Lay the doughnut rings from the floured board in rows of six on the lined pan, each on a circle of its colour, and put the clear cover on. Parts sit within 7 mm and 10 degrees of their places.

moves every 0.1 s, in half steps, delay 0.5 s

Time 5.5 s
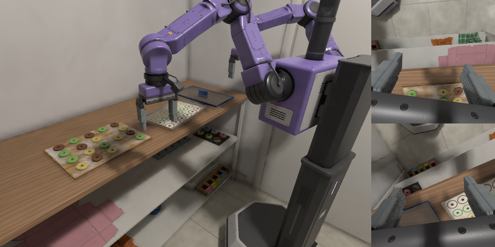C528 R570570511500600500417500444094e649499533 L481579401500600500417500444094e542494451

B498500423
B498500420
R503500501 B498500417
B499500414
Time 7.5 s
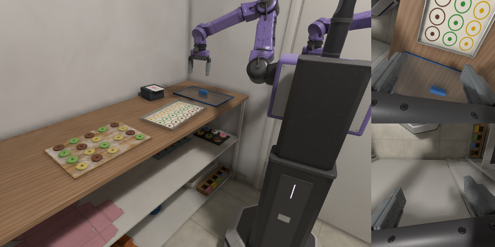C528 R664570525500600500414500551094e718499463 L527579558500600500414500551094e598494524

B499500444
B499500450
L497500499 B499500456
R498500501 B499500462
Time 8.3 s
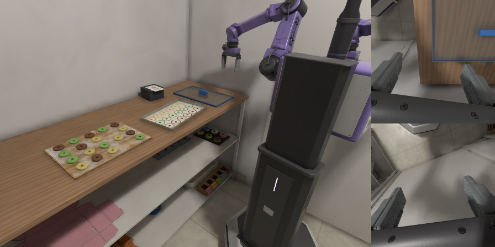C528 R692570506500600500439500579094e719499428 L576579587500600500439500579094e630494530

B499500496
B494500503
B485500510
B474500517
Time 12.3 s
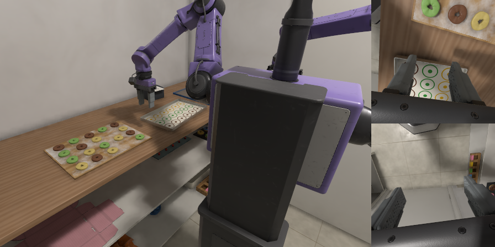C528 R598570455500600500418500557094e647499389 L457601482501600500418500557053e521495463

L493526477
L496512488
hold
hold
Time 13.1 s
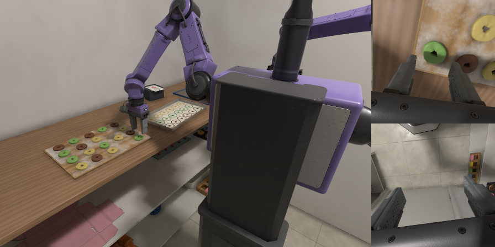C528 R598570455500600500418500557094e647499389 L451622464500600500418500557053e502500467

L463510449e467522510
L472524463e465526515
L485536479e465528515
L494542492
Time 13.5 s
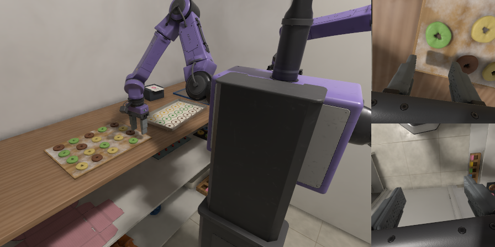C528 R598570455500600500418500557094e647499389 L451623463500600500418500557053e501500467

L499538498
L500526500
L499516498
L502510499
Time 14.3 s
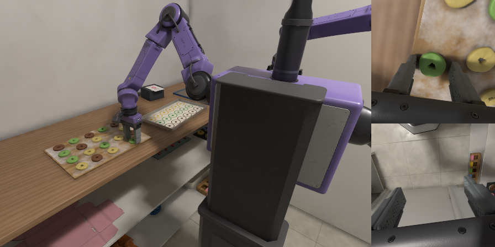C528 R598570455500600500418500557094e647500389 L445630456500600500418500557053e492507470

hold
hold
L500496500
L502482504
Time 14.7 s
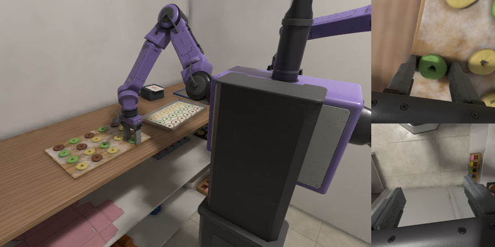C528 R598570455500600500418500557094e647500389 L445631455500600500418500557053e491507470

L507464510
L520448530
L534444554
L553452585e599482517
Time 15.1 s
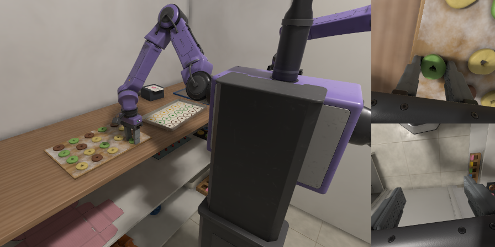C528 R598570455500600500418500557094e647500389 L445631455500600500418500557039e491507470

L566464608e605490521
L574478624e603500522
L580486630e595504519
L581492632e587510516
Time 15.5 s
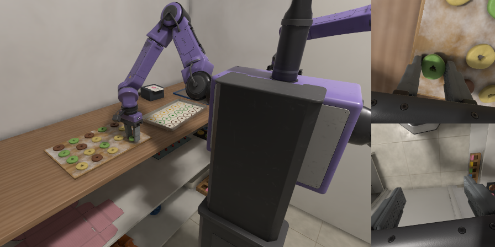C528 R598570455500600500418500557094e647500389 L446627457500600500418500557038e495505470

L581496632e580514515
L582498633e573520515
L582498633e566524516
L583500635e560528516
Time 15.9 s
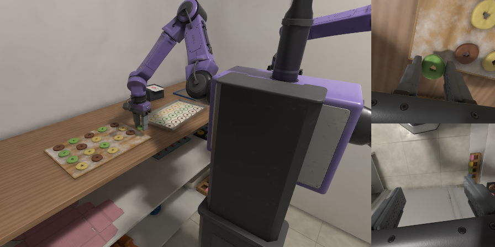C528 R598570455500600500418500557094e647499389 L454621471500600500418500557037e510503473

L582500633e554530517
L582502633e546534519
L582502633e540538520
L582504633e534542523
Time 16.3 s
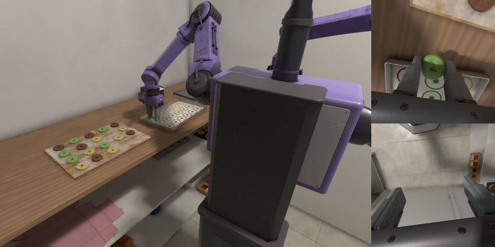C528 R598570455500600500418500557094e647499389 L466620491500600500418500557037e524505475

L580504634e527546527
L580506634e522550529
L580506634e515556533
L580508634e508562534
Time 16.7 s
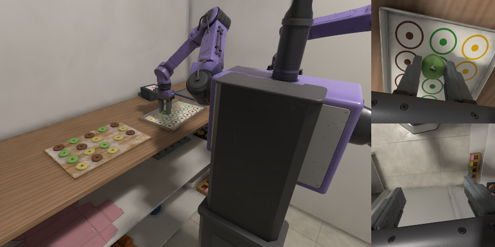C528 R598570455500600500418500557094e647499389 L479620511500600500418500557037e533510478

L579508633e500566536
L573508620e495566534
L563506605
L548504581
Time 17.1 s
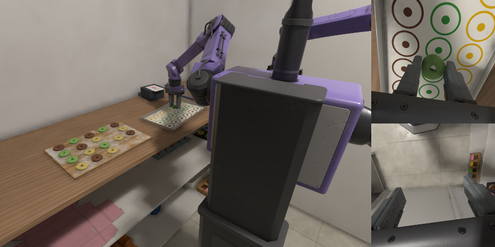C528 R598569455500600500418500557094e647499389 L491621531500600499418500557037e538517482

L534502557
L519500533
hold
hold
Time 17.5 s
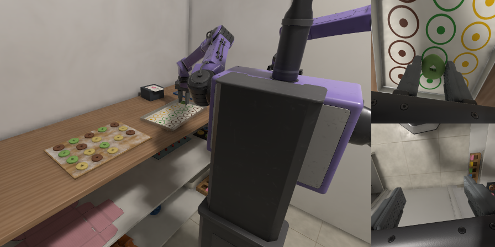C528 R598570455500600500418500557094e647499389 L503622551500600499418500557037e539526487

hold
hold
L497522499
L494544496
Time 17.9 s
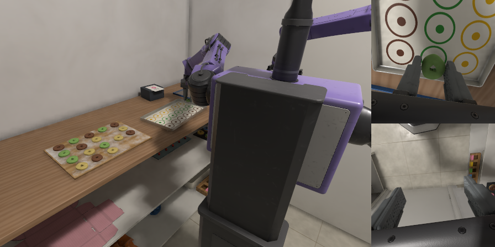C528 R598570455500600500418500557094e647500389 L510623562500600500418500557037e537533490

L494554496
L496550497
L499534498
L500522500500500500516
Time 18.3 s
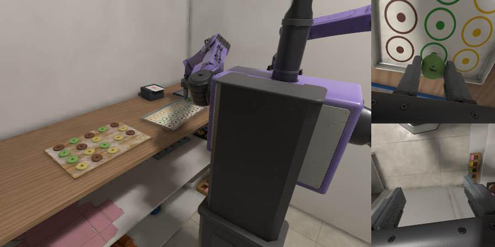C528 R598570455500600500418500557094e647500389 L510623563500600500418500557037e537534491

hold
hold
hold
L499496498
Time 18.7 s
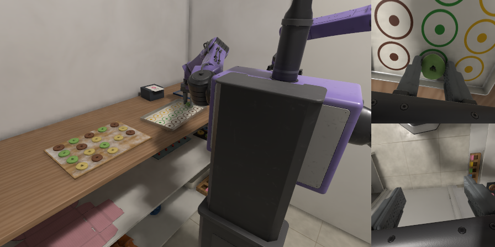C528 R598570455500600500418500557094e647500389 L510630562500600500418500557037e536537492

L498482496
L493462490
L479446472500492500500e511454483
L460440448500486500500e514438475
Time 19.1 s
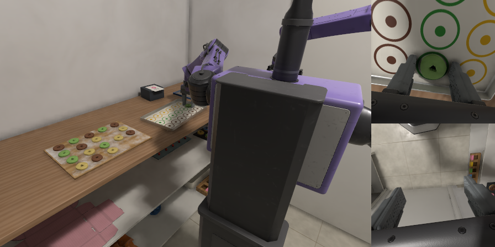C528 R598570455500600500418500557094e647500389 L509632562500600500418500557053e536539492

L438446422500480500500e513430469
L422460400500478500500
L411474386500476500500
L405484380498476501500e488442472
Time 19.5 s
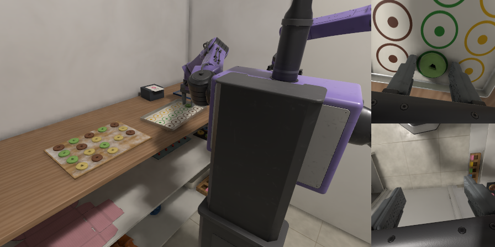C528 R598570455500600500418500557094e647500389 L509629562500600500418500557053e536537492

L404492378498476501500e483450475
L404496378498476501500e478458480
L404498378498476501500e471462483
L403500376498476501500e464468487
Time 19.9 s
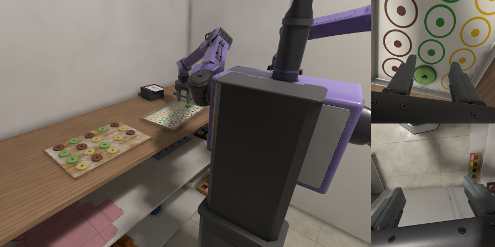C528 R598570455500600500418500557094e647499389 L500621551500600501412500548053e538527488

L403500376498476501500e457472491
L403502376500476500500e451476491
L403504376500476500500e445480494
L403506376500474500500e439486495
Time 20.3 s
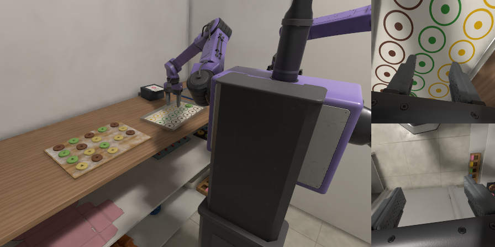C528 R598570455500600500418500557094e647500389 L485620533500600501407500537053e535518484

L404506378498476501500e433490496
L404506378498476501500e427494497
L404506378498476501500e422498497
L405508380498476501500e419502496
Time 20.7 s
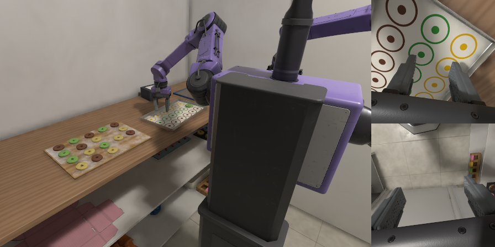C528 R598570455500600500418500557094e647499389 L470620514500600501403500525053e529513482

L412508390500476500500e421508495
L423508402498476501500
L443506424498480501500
L459504447498484501500
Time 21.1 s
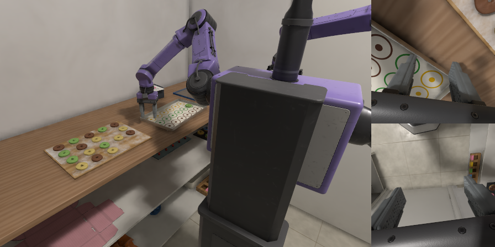C528 R598570455500600500418500557094e647500389 L455621496500600500401500512053e519511481

L477502469
hold
hold
hold
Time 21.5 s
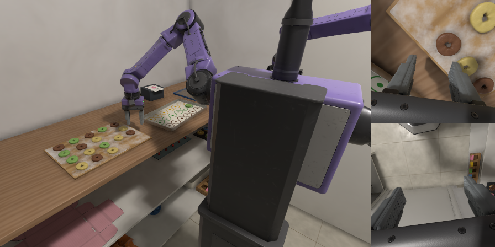C528 R598570455500600500418500557094e647499389 L442622479501600500400501499053e507512480

hold
L500520500
L497538499
L497550499
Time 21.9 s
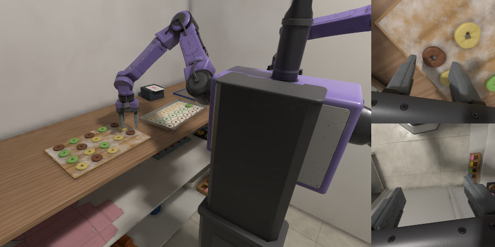C528 R598570455500600500418500557094e647499389 L438622474500600500400500494053e502513480

L497546499
L500532500
L502520499
hold
hold
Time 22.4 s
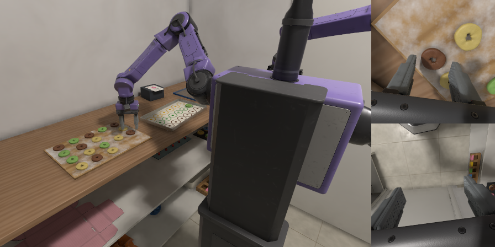C528 R598570455500600500418500557094e647499389 L438625474500600500400500494053e501514480

hold
L500500500501500502483
hold
hold
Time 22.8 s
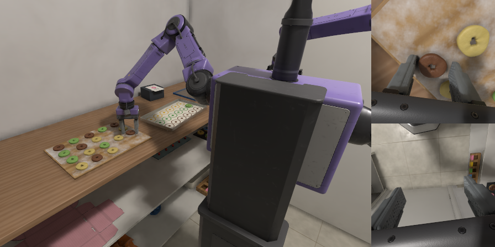C528 R598570455500600500418500557094e647499389 L438631474500600500400500494053e497516481

hold
L501496502
L504482503
L509464509
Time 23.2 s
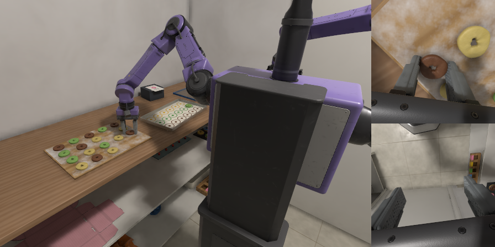C528 R598570455500600500418500557094e647499389 L438631474500600500400500494042e497516481

L529448526500506500500e554476500
L550442546500514500500e575470498
L577450571499520498500e592472500
L595464589499524498500e599476496
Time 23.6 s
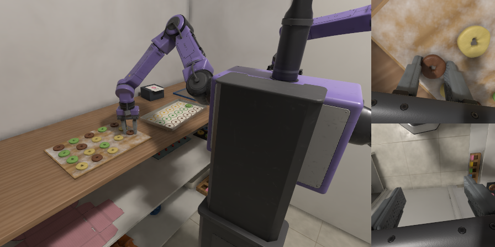C528 R598570455500600500418500557094e647499389 L438631474499600500400500494038e497516481

L608478602499524498500e602484497
L613488606500526500500e598492495
L615492607500524500500e594498495
L615496607502524499500e587502494
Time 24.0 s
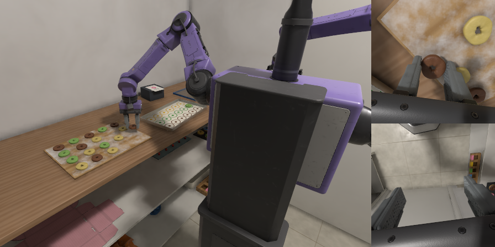C528 R598569455500600500418500557094e647499389 L442624478499600500400499498038e503513480

L618498608501524497500e580506493
L618500608501524497500e573512494
L616500609500524500500e567516495
L616502609500524500500e562520498
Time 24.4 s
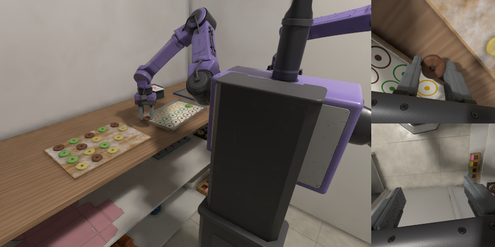C528 R598570455500600500418500557094e647499389 L458620493499600500401499510038e519510480

L616504609500524500500e555524501
L616504609502524499500e549528504
L616506609501524497500e542534508
L616506609501524497500e537538510
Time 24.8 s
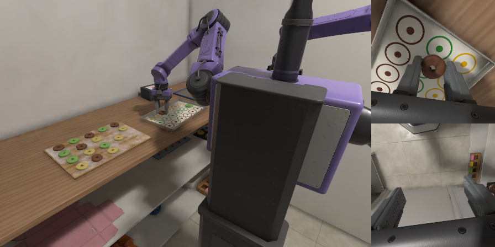C528 R598570455500600500418500557094e647500389 L476620509500600500403500523038e532511479

L616508609501524497500e531544516
L615508607502526499500
L606508598502524499500
L593508585502524499500
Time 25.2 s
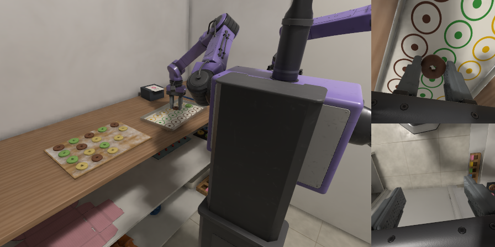C528 R598570455500600500418500557094e647499389 L493620526499600500406499535038e541514479

L569506566500520500500
L549504547500516500500
hold
L514500513502504499500
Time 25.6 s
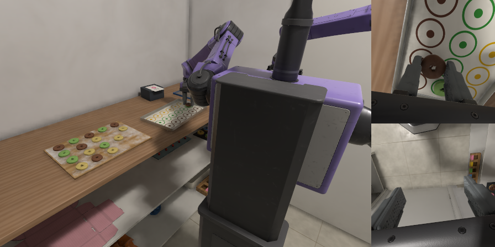C528 R598570455500600500418500557094e647499389 L511621543500600500412500547038e547521481

hold
hold
hold
hold
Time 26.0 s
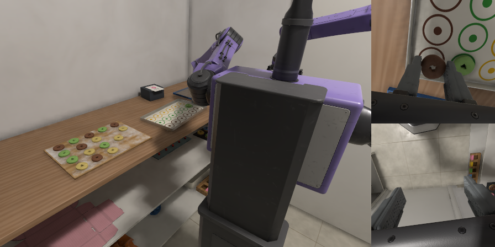C528 R598570455500600500418500557094e647499389 L522622553500600499417500556038e548526483

L499522498
L498542496e503524510
L498554496e505534513
L496550497
L497536499
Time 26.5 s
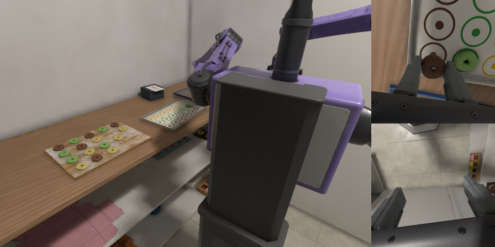C528 R598570455500600500418500557094e647499389 L523622554500600500418500557038e548527484

L499522498500500500515
hold
hold
L500502500
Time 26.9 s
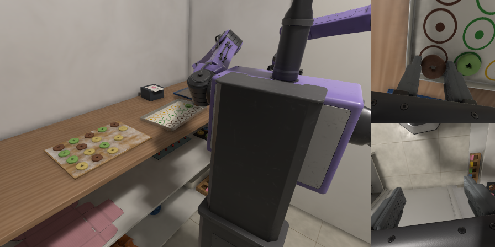C528 R598570455500600500418500557094e647499389 L523627553500600500418500557038e548530485

L500498500
L496484497
L492466493
L474448480
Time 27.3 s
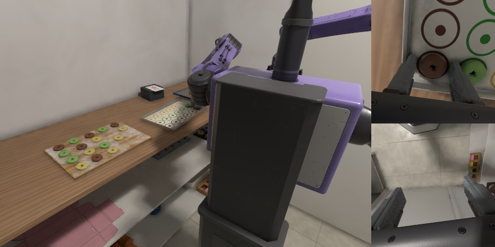C528 R598570455500600500418500557094e647499389 L523632553500600500418500557053e548533486

L453438466
L427446445e486442478
L405458429e480444479
L391474419e471450483
L384484413e464456487
